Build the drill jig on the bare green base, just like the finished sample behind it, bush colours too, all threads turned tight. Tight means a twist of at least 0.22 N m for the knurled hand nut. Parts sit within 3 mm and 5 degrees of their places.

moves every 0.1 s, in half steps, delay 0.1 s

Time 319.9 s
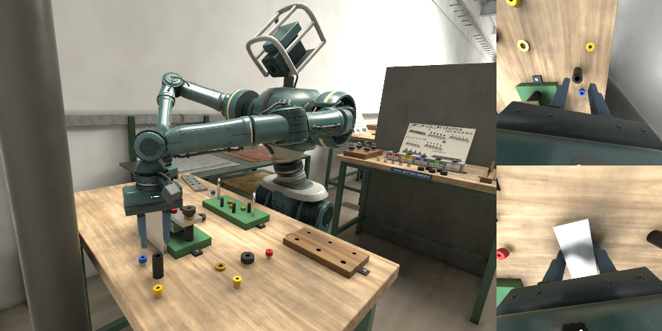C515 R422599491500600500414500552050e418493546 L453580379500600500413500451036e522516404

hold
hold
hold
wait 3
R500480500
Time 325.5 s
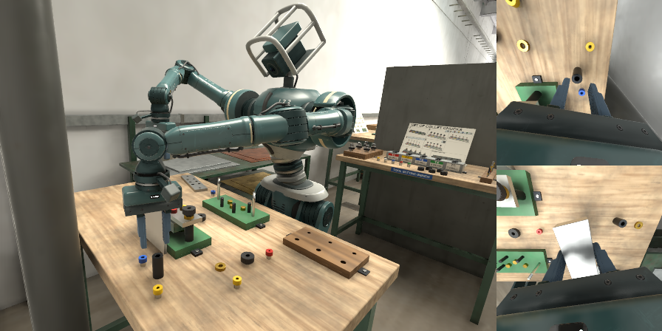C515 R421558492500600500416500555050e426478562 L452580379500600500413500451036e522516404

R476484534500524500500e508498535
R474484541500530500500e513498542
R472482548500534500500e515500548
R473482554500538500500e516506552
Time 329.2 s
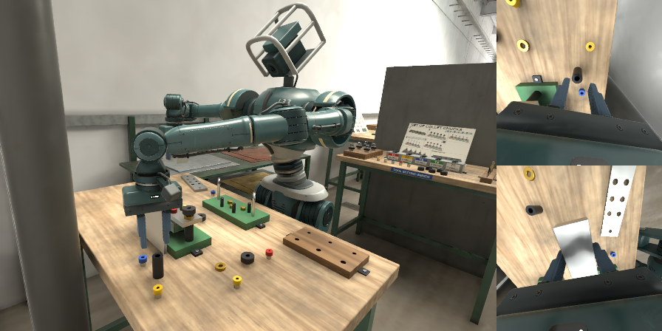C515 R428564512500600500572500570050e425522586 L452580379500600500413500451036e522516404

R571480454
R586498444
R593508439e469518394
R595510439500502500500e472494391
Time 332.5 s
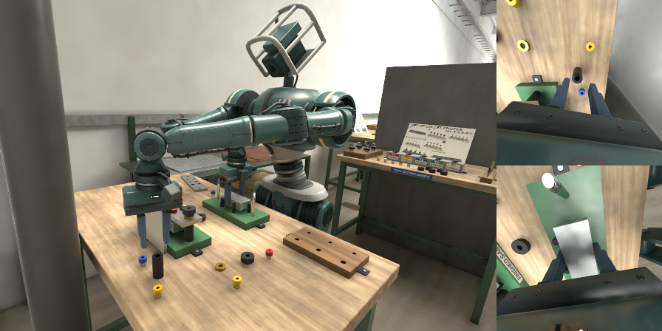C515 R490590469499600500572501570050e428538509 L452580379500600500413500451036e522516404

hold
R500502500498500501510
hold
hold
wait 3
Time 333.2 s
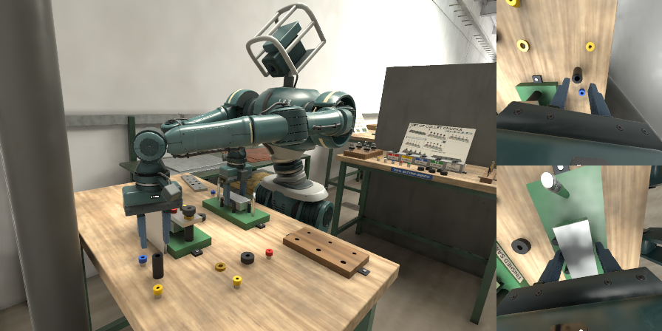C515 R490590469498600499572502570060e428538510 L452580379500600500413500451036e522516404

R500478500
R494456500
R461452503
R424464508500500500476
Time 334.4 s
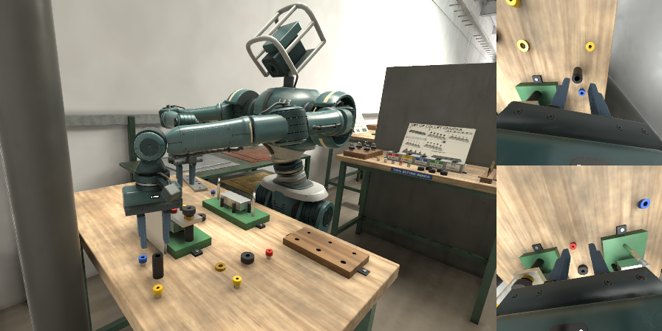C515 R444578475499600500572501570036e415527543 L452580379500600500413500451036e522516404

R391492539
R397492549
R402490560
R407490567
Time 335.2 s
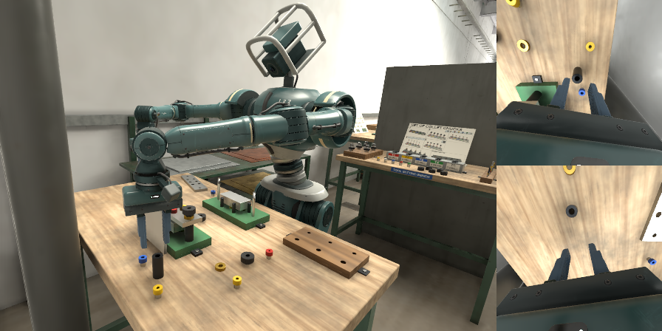C515 R403575500500600500572500569036e419522572 L452580379500600500413500451036e522516404

R443540550
R470552528
R489542510e501500502
R496522501e500500500
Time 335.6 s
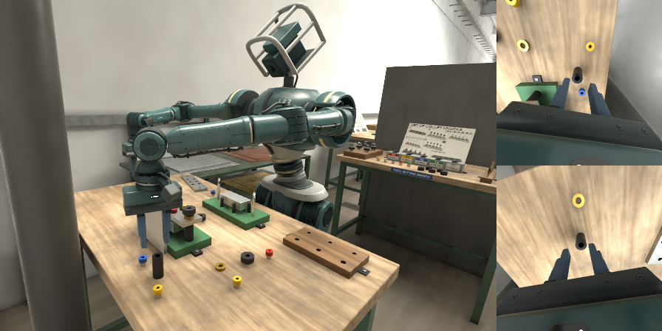C515 R393583509500600500572500569036e421522579 L452580379500600500413500451036e522516404

R499508498
hold
R500502500
hold
hold
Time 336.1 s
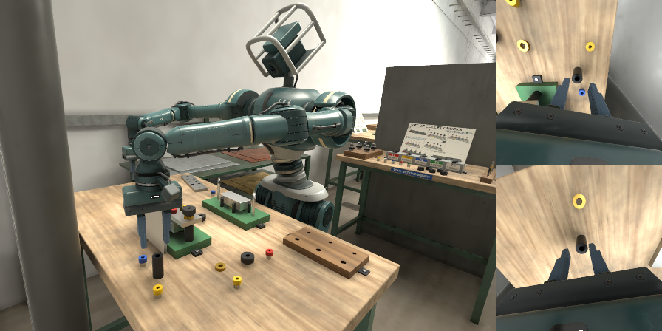C515 R393585509500600500572500569036e421523578 L452580379500600500413500451036e522516404

R505506502501498502500
R510514503
R508524504
R503528501
R500524500
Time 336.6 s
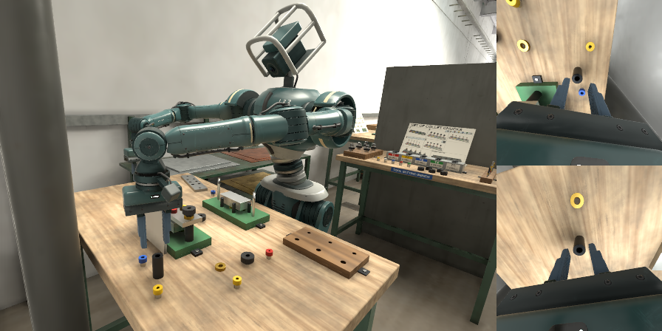C515 R394588510499600500572500570036e421523579 L452580379500600500413500451036e522516404

R499514498
R500506500
hold
hold
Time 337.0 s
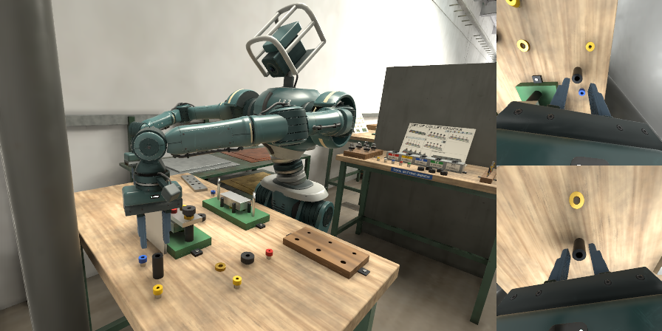C515 R394591509499600500572500570036e421524579 L452580379500600500413500451036e522516404

R500500500500500500464
hold
hold
hold
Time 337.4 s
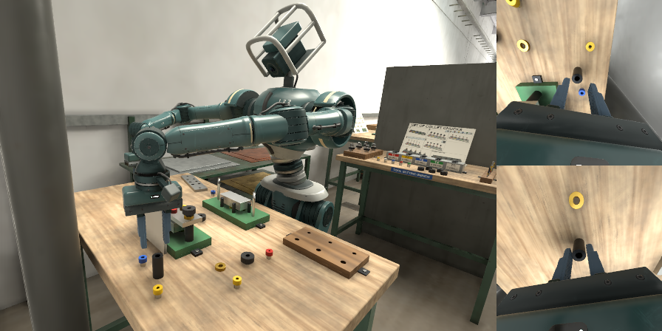C515 R394592510499600500572500570024e421524579 L452580379500600500413500451036e522516404

hold
hold
R517476494
R538454489
R565446481
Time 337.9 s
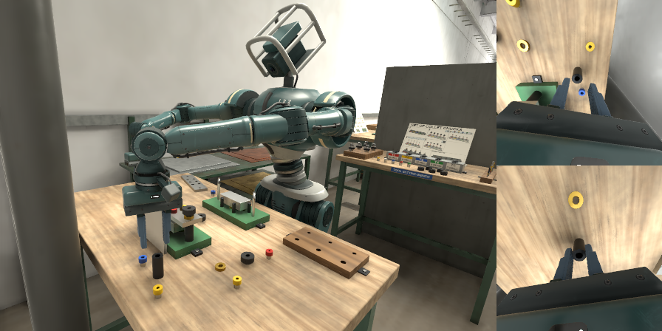C515 R396590509499600500572500570024e421524579 L452580379500600500413500451036e522516404

R585452476
R596458472
R600460471499500498500
R600462471e489490474
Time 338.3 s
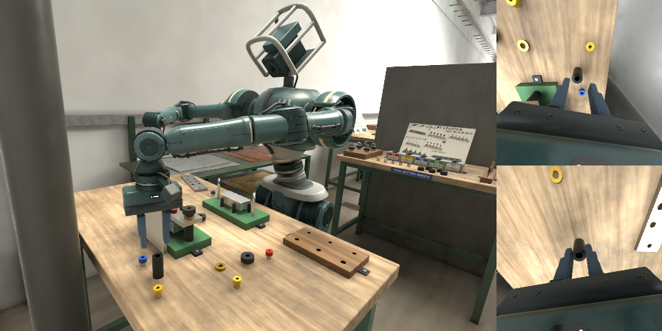C515 R411580504498600500572501570024e421522579 L452580379500600500413500451036e522516404

R600462471
R598462472501500497500
R600462471
R600462471
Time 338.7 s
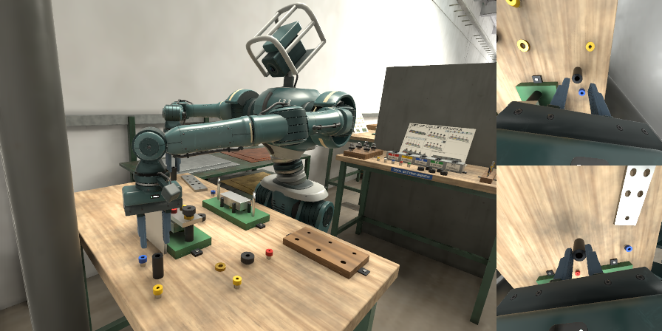C515 R432572498499600500572501570024e418521572 L452580379500600500413500451036e522516404

R600462471499500498500
R598462472e486484418
R599464473
R601466473
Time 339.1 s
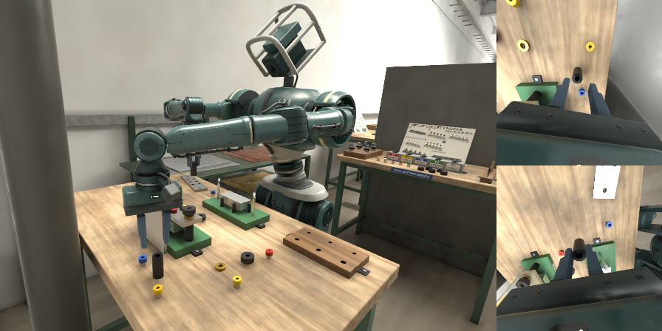C515 R453564492499600500572500570024e415519556 L452580379500600500413500451036e522516404

R597472474
R575492478
R550512486
R525520493
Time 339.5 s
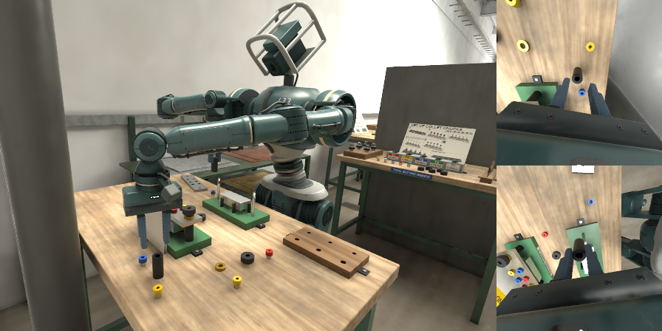C515 R472559487499600500572501570024e415516534 L452580379500600500413500451036e522516404

R508514497
R500508500
hold
R500502500
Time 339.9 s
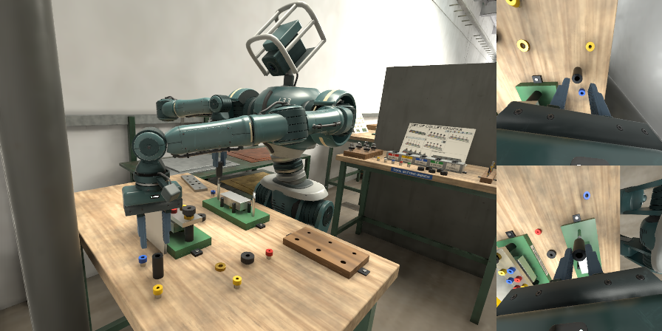C515 R475563486499600500572500570024e416518531 L452580379500600500413500451036e522515404

hold
hold
hold
R498504501
R499512503503500501500
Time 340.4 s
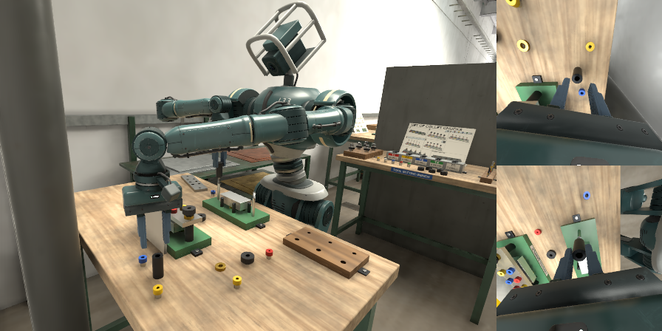C515 R475563486499600500572500570024e416519531 L452580379500600500413500451036e522515404

R499514503
R500516500
R500530500
R501548502
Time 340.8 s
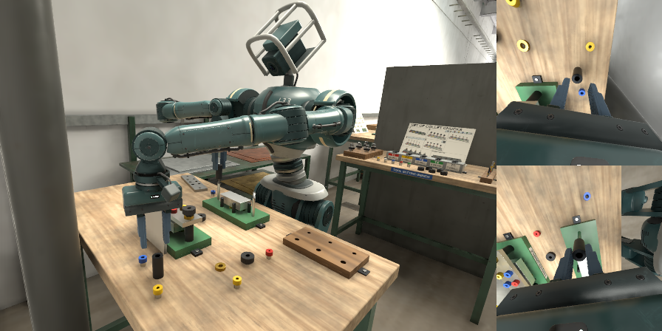C515 R475566486499600501572500570024e416520531 L452580379500600500413500451036e522515404

R501562502
R500566500
R500562500
R501554502
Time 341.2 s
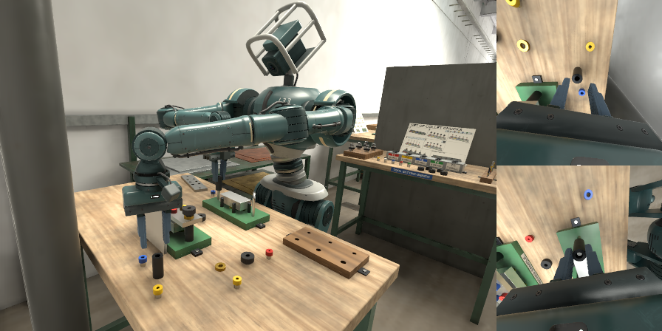C515 R475578486499600501572500570024e417527532 L452580379500600500413500451036e522516404

R501536502
R500520500
hold
hold
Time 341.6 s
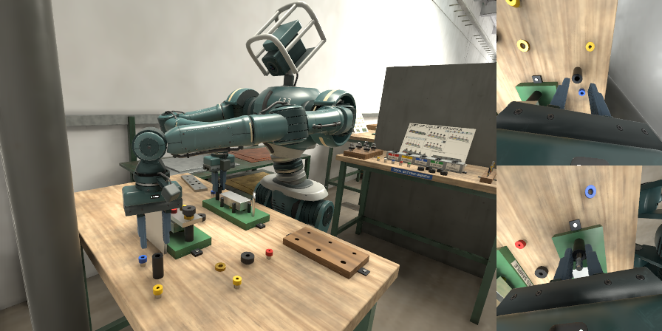C515 R475586486499600501572500570024e418532534 L452580379500600500413500451036e522515404

hold
R500504500500500500510
R500504500500500500508
R500504500
hold
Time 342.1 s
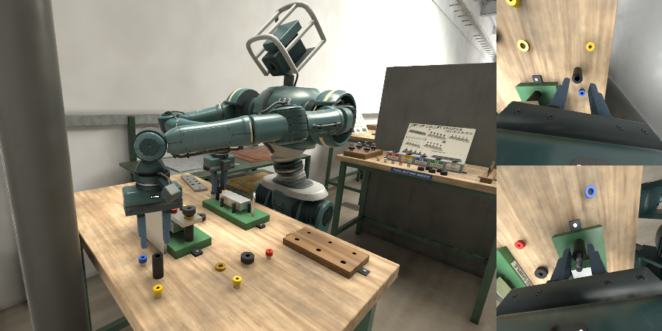C515 R475586486499600501572500570032e418532534 L452580379500600500413500451036e522516404

hold
hold
L501506504
L505516507499500503500
L504544505
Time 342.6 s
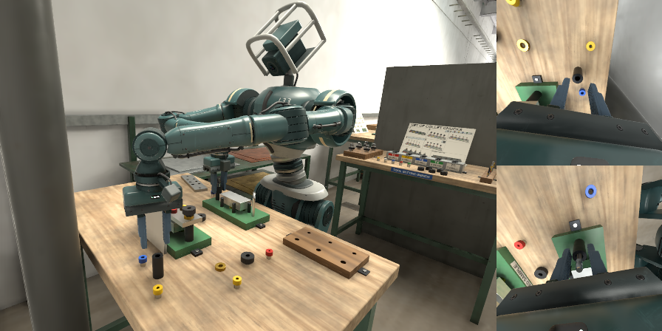C515 R475587486499600501572500570032e418532534 L453581379500600500413500451036e522516404

L503564501
L500554500
L498526501
hold
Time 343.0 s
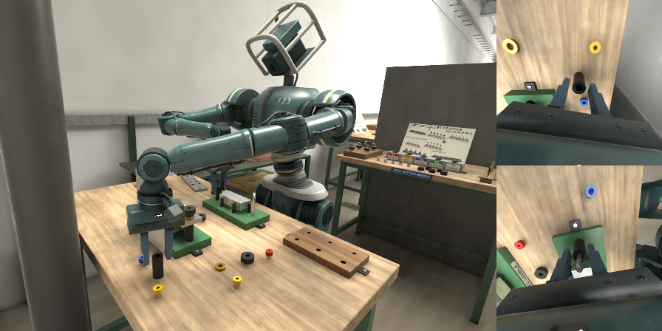C515 R475587486499600501572500570032e418532534 L453591380499600500413499451036e523521404

hold
L500500500500500500464
hold
hold
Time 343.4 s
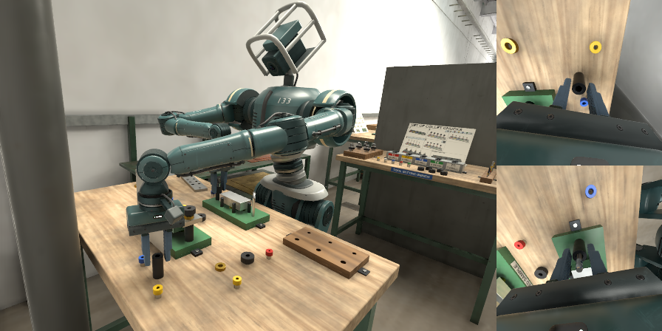C515 R475587486499600501572500570032e418532534 L453591380499600500413499451027e522521404

hold
hold
hold
R500478500 L515472501
R500456500 L532444501
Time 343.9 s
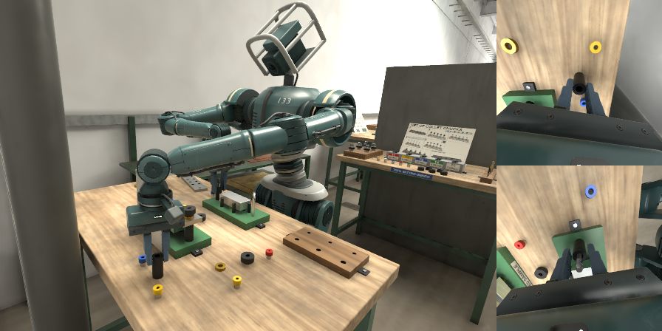C515 R475586486499600501572500570032e418532534 L453591380499600500413499451023e522521404

R500438500 L556428501
R494436502497502499540 L575430509
R466454516490506491540 L583436526
R435478533484508484540 L582442545
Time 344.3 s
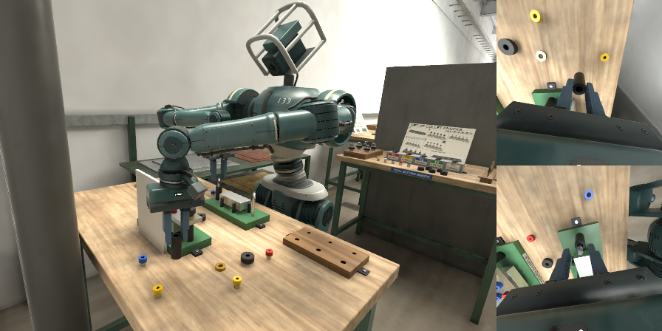C515 R474574486500600499572501569038e416526533 L466577381499600499413499451023e536512395

R415500547481510481532 L571452568
R410512551478510480500 L562462584
R413518560479510482500 L554472593e542474494
R422518572480512486500 L549476597e531476498
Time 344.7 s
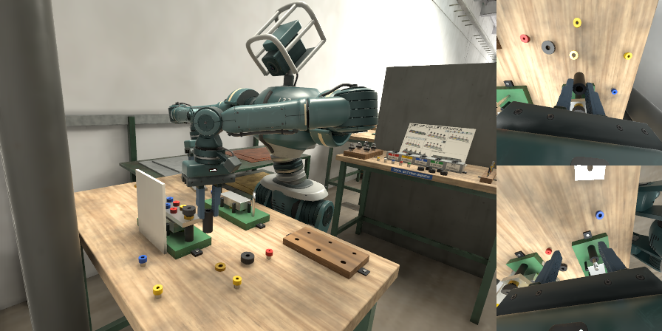C515 R457574496514598484577500564073e418524569 L480568396499600499413499451023e553505390

R435516587481512488500 L546478600e523476500
R449516596483512489500 L546478600
R465514604486512490500 L546478600
R476516606489510493500e616446595 L546478600
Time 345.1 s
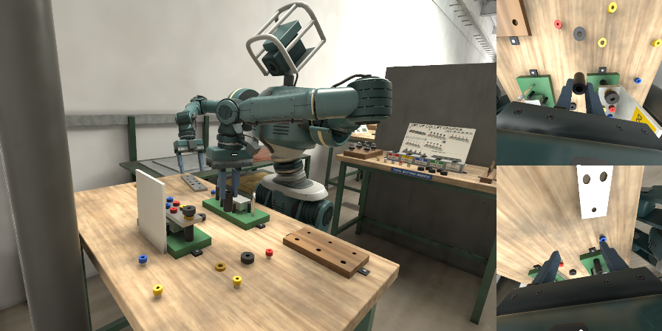C515 R445578515521593470582500557074e437514602 L490564416499600499413499451023e559500389

R481518609497510499500e607454568 L546478600
R484520603508510504500 L544478599
R486522586521508512500 L544482599501500497500
R488522562528504518500 L542488595e466476512
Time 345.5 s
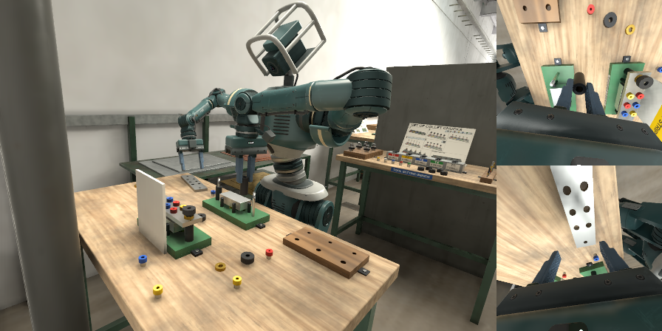C515 R441581537519593468586500551074e459504617 L500559437499600499413499451023e559496390

R492526539527502516500 L536504577502500499500e468484511
R495530523520502510500 L522520551e472498506
R497524510510502505500 L511524526e480508503
R499516503 L503516508e492506501
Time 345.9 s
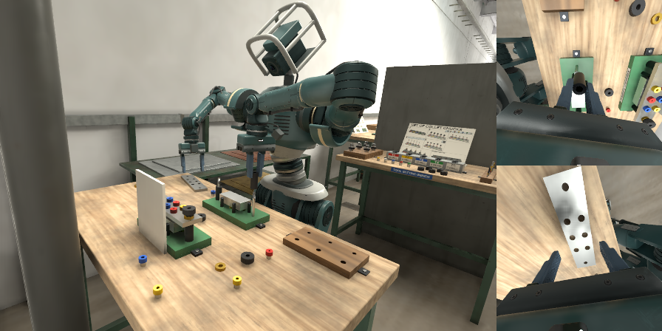C515 R440587544509598484587500549074e460501617 L506561451500600500413500451023e552493392

R500508500 L500508500
R500504500
hold
L500500500
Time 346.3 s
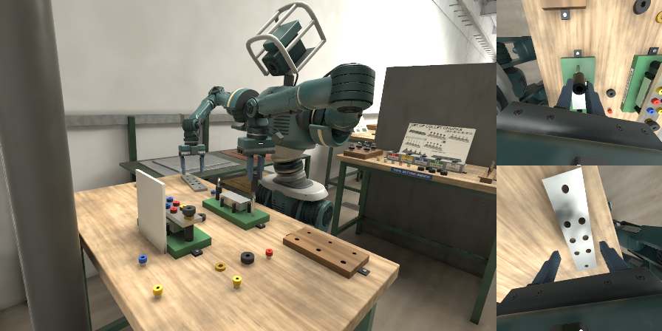C515 R440589544508598484587500549074e458502616 L506563451500600500413500451023e551494392

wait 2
L501500504
L503502508
L501504508
L501506504
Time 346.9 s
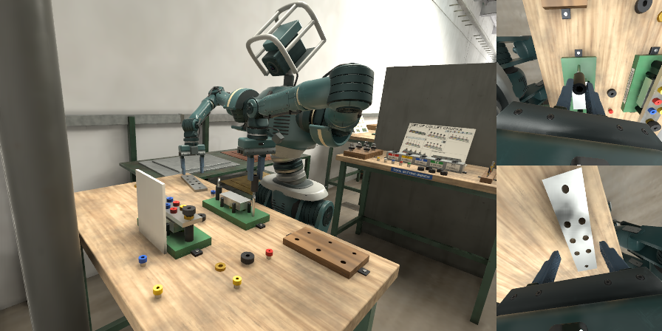C515 R440589544509598484587500549074e458502616 L507563452500600500413500451023e551494392

L500508500
L500514500
L500530500
L500548500
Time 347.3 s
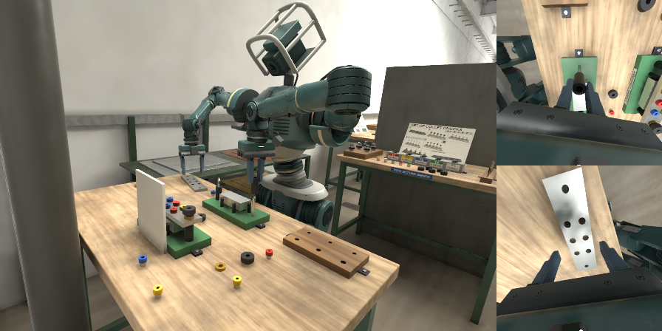C515 R440589544509598484587500549074e458502616 L507566452500600500413500451023e550496392

L500560500
L501564502
L501562502
L501554502
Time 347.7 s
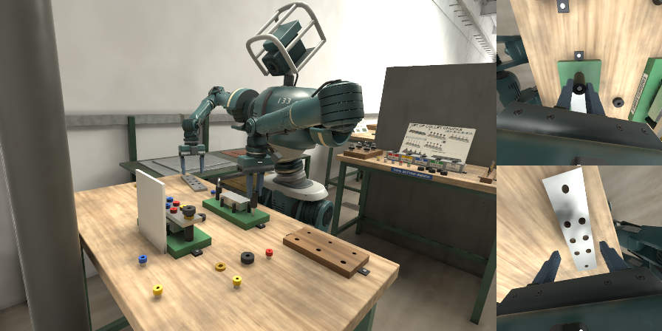C515 R440589544509598484587500549074e458502616 L507579452500600500413500451023e547503392

L501536502
L500518500e494504502
L500506500
L500502500
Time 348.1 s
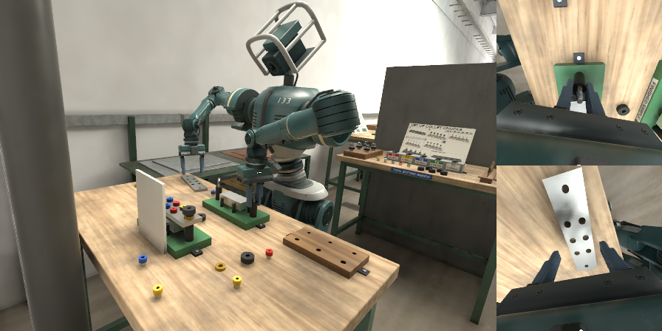C515 R440589544508598484587500549074e458501616 L507586452500600500413500451023e545508392

hold
hold
L500504500500500500510
L500504500500500500508
L500502500
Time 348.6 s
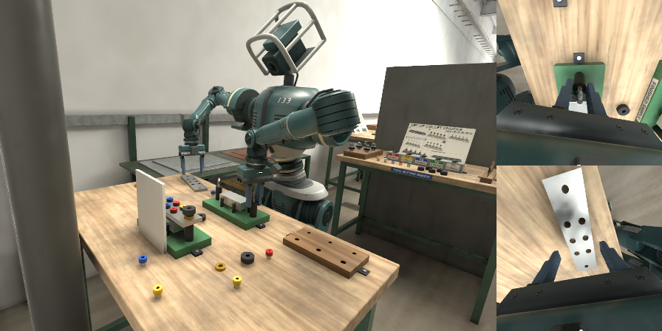C515 R440589544509598484587500549074e458501616 L507586452500600500413500451031e545507392

hold
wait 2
R504512499503500501500
R506526498503498501500
R506546498
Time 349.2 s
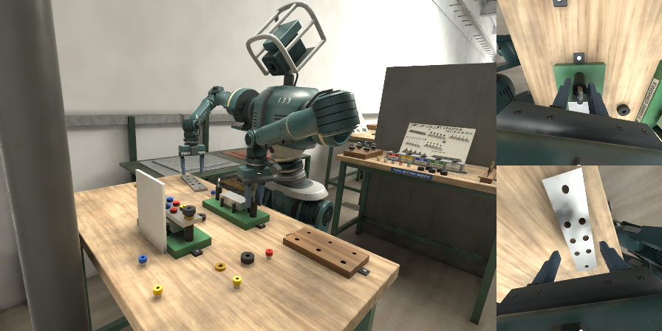C515 R440589544508599485587500548074e457502616 L507586452500600500413500451031e544507392

R500556500
R500544500
R500522500
hold
